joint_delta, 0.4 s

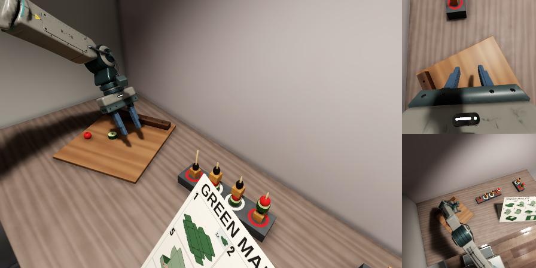R joints -21 52 -6 77 -28 61 -62, 663 71 98, 5 -50 -87, -100 -8 -1, 43. Torso joints 585. Base. Camera 363 -480 547, 61 51 -61, 68 -72 8

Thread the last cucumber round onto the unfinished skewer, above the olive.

R434526515468512541560500 B500500500
